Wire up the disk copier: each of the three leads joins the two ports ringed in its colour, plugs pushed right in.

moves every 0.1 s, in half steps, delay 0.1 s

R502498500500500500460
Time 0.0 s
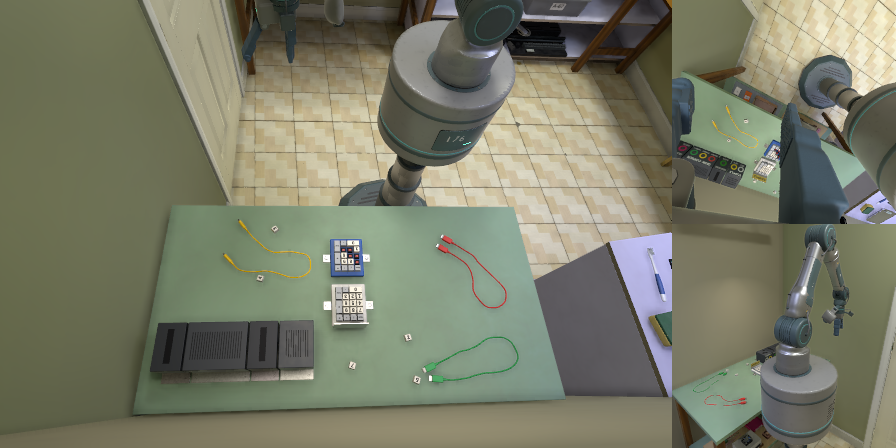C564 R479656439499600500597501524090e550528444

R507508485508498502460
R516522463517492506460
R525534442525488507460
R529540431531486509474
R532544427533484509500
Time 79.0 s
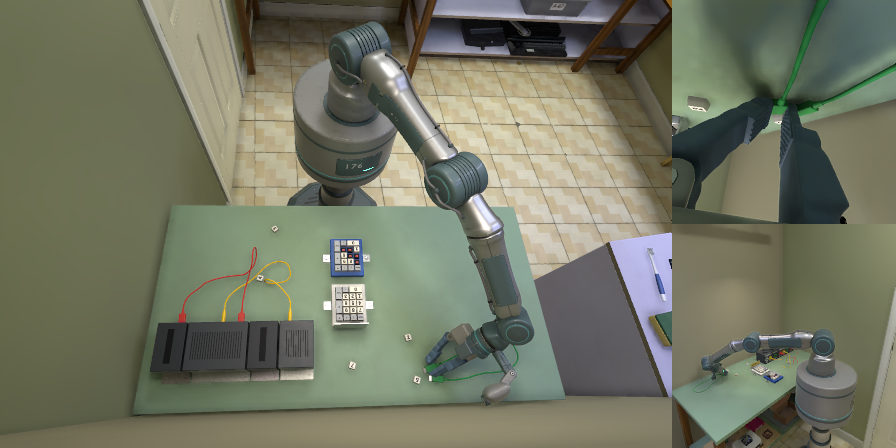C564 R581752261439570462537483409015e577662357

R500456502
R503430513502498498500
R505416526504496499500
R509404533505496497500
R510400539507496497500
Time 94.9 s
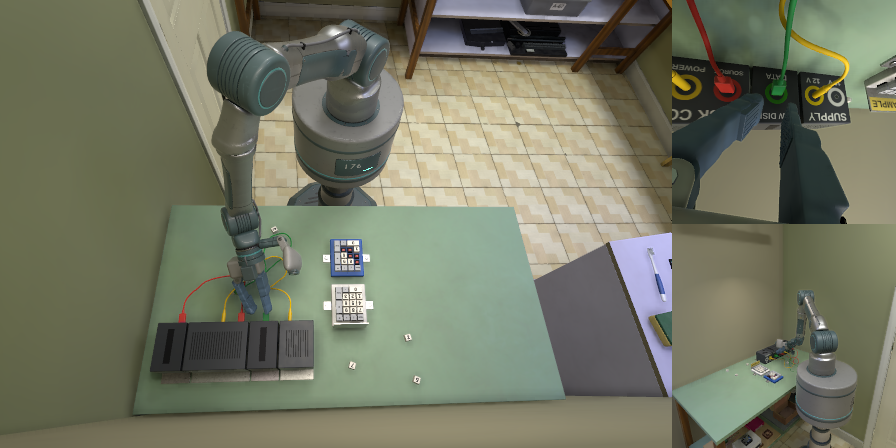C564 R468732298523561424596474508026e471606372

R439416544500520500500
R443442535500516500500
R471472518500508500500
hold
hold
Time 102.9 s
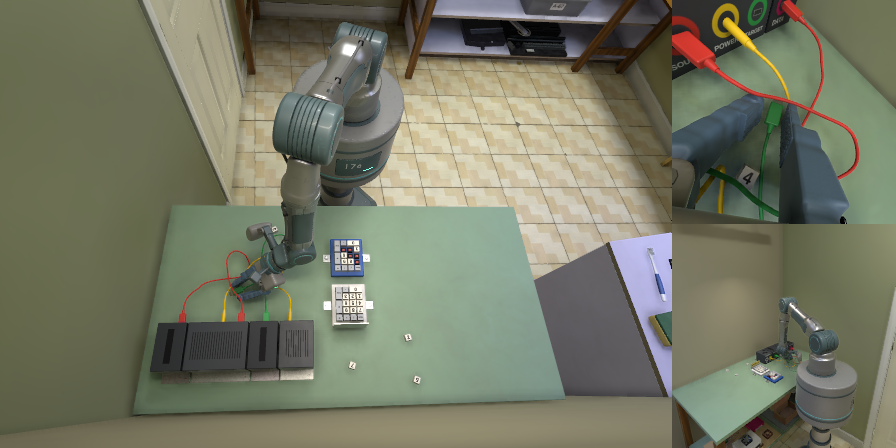C564 R443751317427564475455484588025e496618354

R499502504500500500475
hold
hold
hold
hold
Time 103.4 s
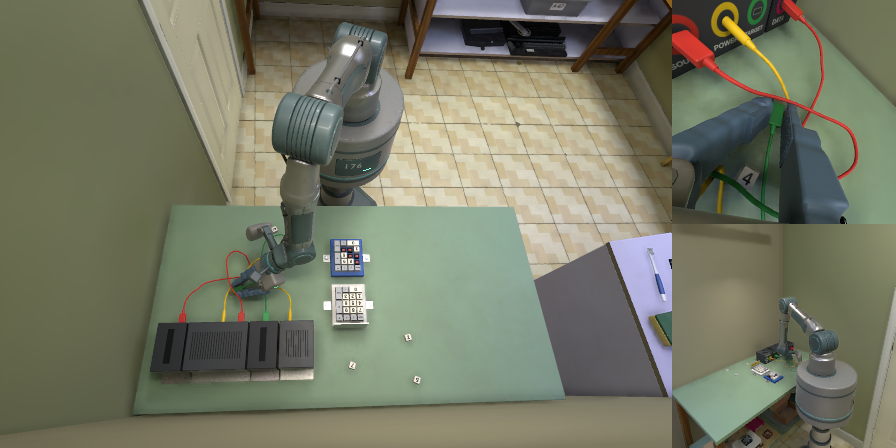C564 R443751317427564475455484588015e495618354

hold
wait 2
R507490506503500495500
R514480509506500489500
R525474516511500480500
R534476522513500470500
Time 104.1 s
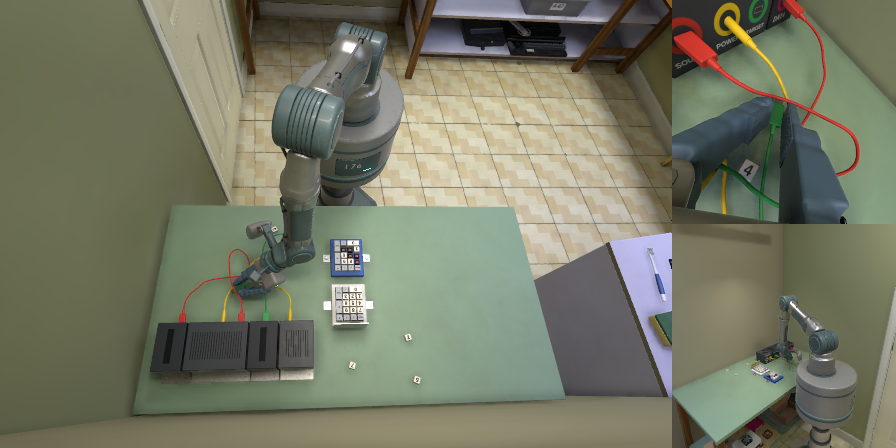C564 R445749319431568477454483587015e496615355

R538474525515500467500
R536468522515500467500
R527460518512500472500
R514452513509500479500
R498454508
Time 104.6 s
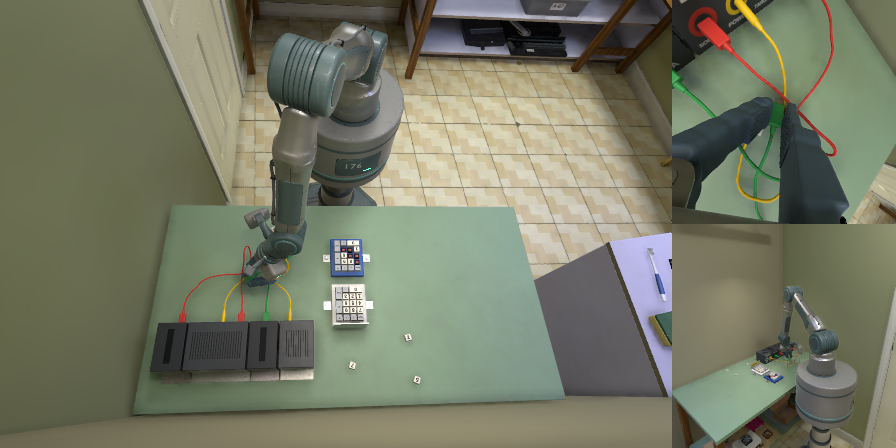C564 R452741324452587487450485585015e495599364

R489462504500500502500
R489478504
hold
R500496502
hold
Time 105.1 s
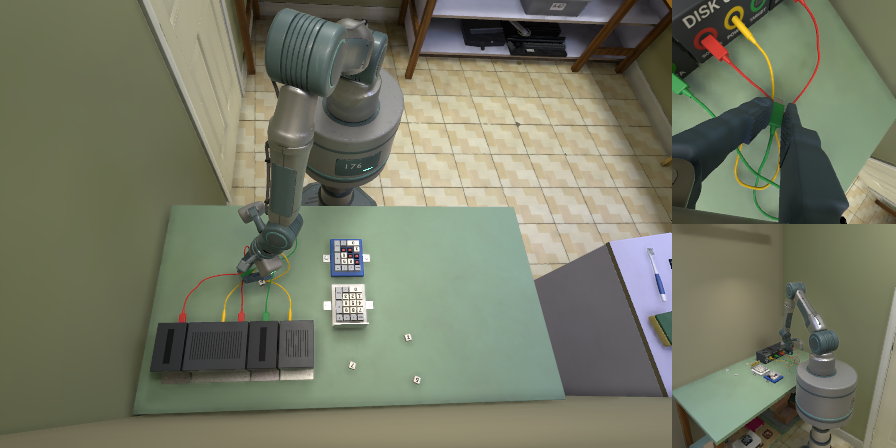C564 R451735324452587487450485585015e495592368

hold
hold
R491494496501492496500
R482492488504482491500
R475490484503476486500
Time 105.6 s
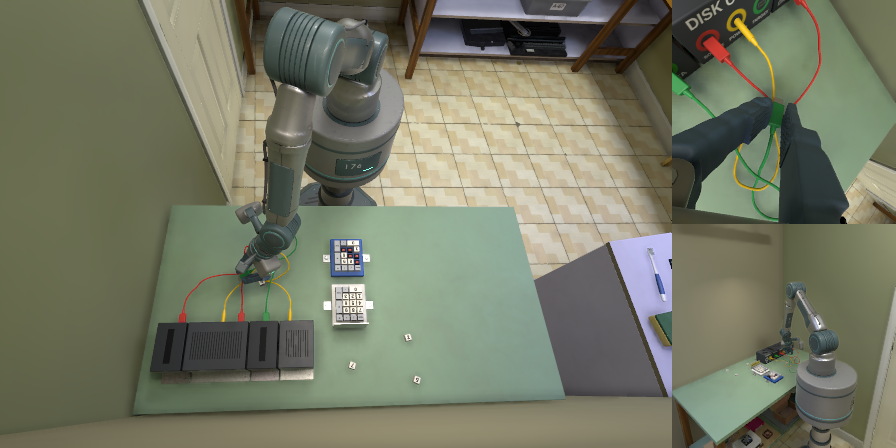C564 R449735323454588486446485583015e494592369

R473490484501474488500
R473492484498472489500
R474494486498470489500
R476496489496470491500
R475498491491468492500
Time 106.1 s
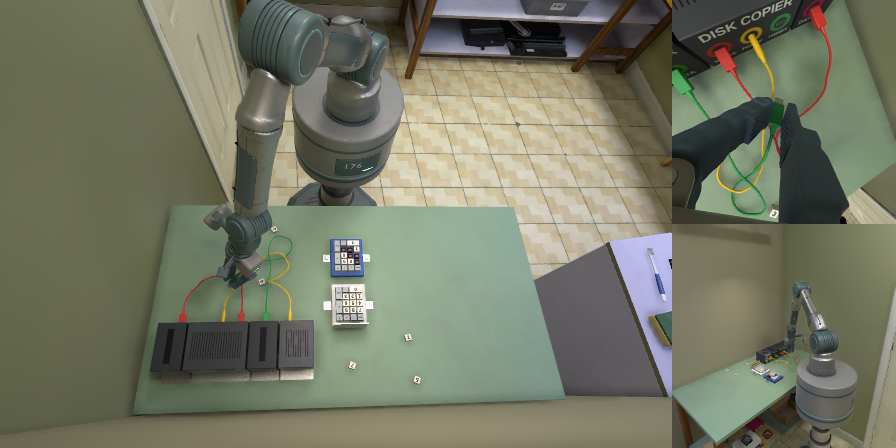C564 R442733318469592477426492566015e485591374

R475502494489466494500
R475504494487464495500
R477506493486466497500
R479508493486468499500
R478508489483470502500
